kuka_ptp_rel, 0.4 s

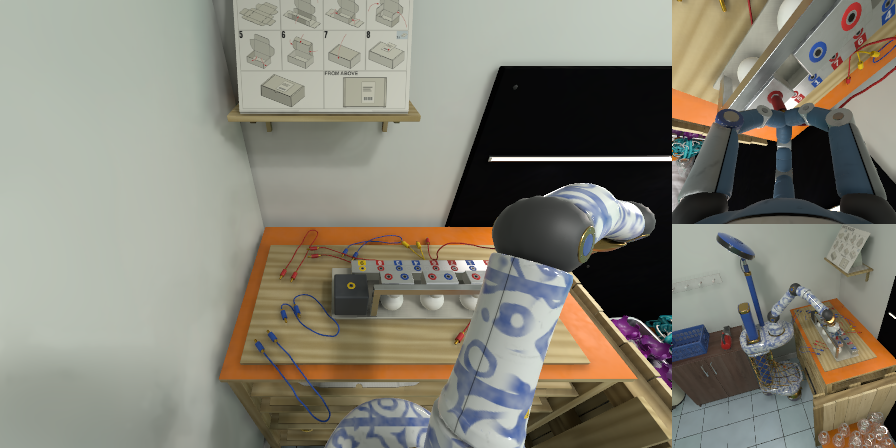R joints 18 37 -44 87 51 65 -91, 494 -352 1059, 37 8 -93, 90 23 38, 0, tips 0 -5 134, 7 4 135, -7 4 135. Torso joints 568. Base. Head 0 40. Camera 24 152 1602, 76 0 -64, 0 -100 0

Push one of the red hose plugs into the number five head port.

PTP_REL {A1 0.35, A2 1.01, A3 0.81, A4 0.29, A5 0.74, A6 -1.14, A7 -0.59}
GRIP(0.2)
SET_thumb({thumb_x 0.0, thumb_y -2.6, thumb_z 2.3})
SET_index({index_x 4.1, index_y 2.4, index_z 3.6})
SET_middle({middle_x -4.7, middle_y 2.3, middle_z 3.7})
